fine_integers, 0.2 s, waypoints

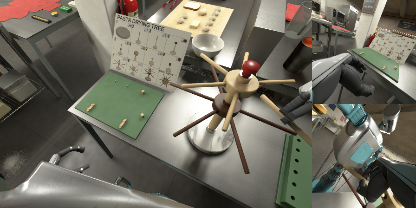R 372 -228 309, -28 29 -91, -61 68 40, 0, tips 19 35 106, 20 55 108, 6 45 63. L 202 324 61, 60 -62 -50, -71 -70 1, 54, tips 15 -12 124, 21 -81 125, 4 -81 125. Base. Camera 113 20 635, 56 16 -81, 27 -96 0
37191,-22792,30931,10469,-27265,-5628,26,1916,3474,10608,1972,5542,10765,625,4458,6300,20232,32415,6131,22408,-9322,12874,5395,1545,-1215,12410,2107,-8105,12532,425,-8115,12494,0,0,0

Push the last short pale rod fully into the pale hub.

37419,-22664,30927,10802,-26922,-5314,0,1924,4085,10373,2057,4785,10281,625,4461,6292,20228,32415,6131,22408,-9322,12874,5397,1576,-1247,12412,2103,-8102,12534,435,-8145,12492,3,-3,0
